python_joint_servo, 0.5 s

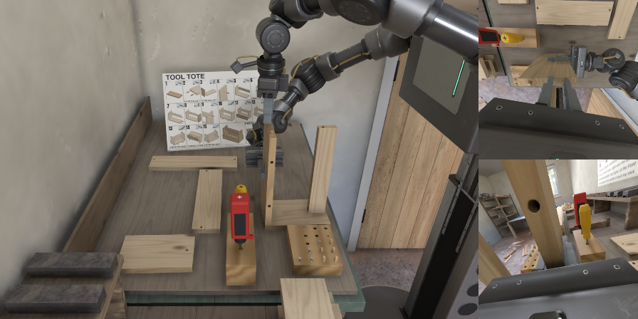R joints 54 31 -92 77 2 44 -125, 530 -22 175, 0 100 0, 100 0 -1, 18. L joints 116 -10 -115 75 -66 32 -18, 534 -47 338, 0 -1 -100, -25 -97 1, 20. Torso joints 837. Base. Camera 663 853 741, -5 -86 -51, -100 6 1
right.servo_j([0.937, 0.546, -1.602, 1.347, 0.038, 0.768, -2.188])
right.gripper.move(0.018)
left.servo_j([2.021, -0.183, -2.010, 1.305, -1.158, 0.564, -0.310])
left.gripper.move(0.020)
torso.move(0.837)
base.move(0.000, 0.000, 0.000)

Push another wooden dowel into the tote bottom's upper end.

right.servo_j([0.936, 0.549, -1.600, 1.355, 0.035, 0.763, -2.179])
right.gripper.move(0.000)
left.servo_j([2.044, -0.177, -1.996, 1.332, -1.177, 0.571, -0.299])
left.gripper.move(0.023)
